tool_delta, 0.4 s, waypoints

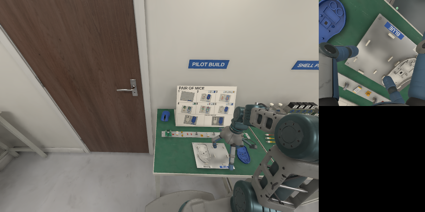R 374 634 382, -1 100 0, -99 -1 17, 78, tips 0 -48 157, 123 0 139, 0 48 157, -123 0 139. Base. Camera 709, 0 64 77, 100 0 0

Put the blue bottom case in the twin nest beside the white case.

R476363512501500505501t500500500i501500500m500500500r499500500 B500500500
